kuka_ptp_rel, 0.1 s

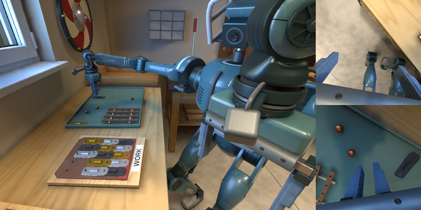R joints 80 78 -65 70 -97 104 -17, 419 -594 92, 0 1 -100, 14 -99 -1, 19. L joints 143 47 -120 99 -55 97 -135, 415 243 250, 0 0 -100, 0 -100 0, 110. Torso joints 243. Base. Camera 613 307 455, -52 -72 -46, -82 58 2

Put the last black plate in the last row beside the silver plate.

R: PTP_REL {A1 0.09, A2 0.25, A3 0.21, A4 -2.20, A5 -0.53, A6 -0.04, A7 1.57}
